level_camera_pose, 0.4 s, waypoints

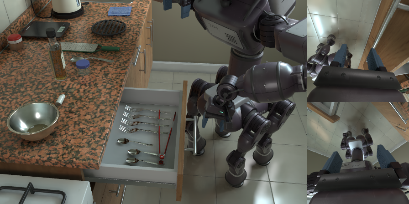R 86 523 1250, 0 100 0, -63 0 78, 94. L 211 807 876, -20 98 3, -97 -20 11, 56. Camera 880, -1 62 78, 100 1 0
R522631562500600500437500578094 L553702469480598503403480511056

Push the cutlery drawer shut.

L552713469480598503403480511056
